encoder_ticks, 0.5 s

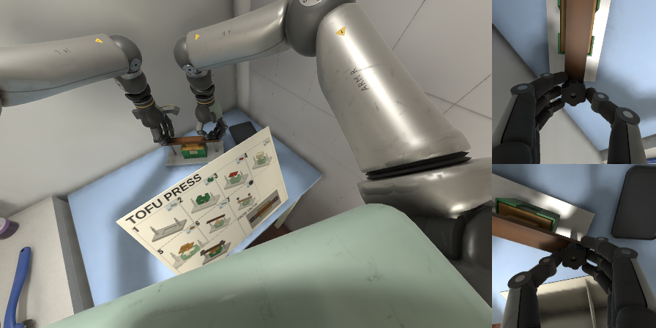R joints 113 4 -126 73 -63 31 -122, 617 -50 131, 0 0 -100, 20 -98 0, 32, tips 0 -26 145, 23 18 146, 0 24 147, -23 18 146. L joints 107 11 -122 62 -72 28 128, 659 136 131, 0 0 -100, -97 23 0, 32, tips 0 25 145, 23 -18 147, 0 -25 147, -23 -20 147. Torso joints 773. Base. Camera 124 -22 609, 54 -18 -82, -32 -95 0
3331,2099,613,2884,1333,2400,657,32,0,-26,145,23,18,146,0,24,147,-23,18,146,3269,2177,663,2759,1226,2366,3500,32,0,25,145,23,-18,147,0,-25,147,-23,-20,147,773,0,0,2048

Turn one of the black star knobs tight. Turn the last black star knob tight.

3275,2124,718,2852,1227,2328,1305,32,0,-26,145,23,9,146,0,25,147,-23,9,147,3311,2164,578,2799,1308,2418,3061,32,0,25,145,23,-9,147,0,-25,147,-23,-10,147,773,0,0,2048
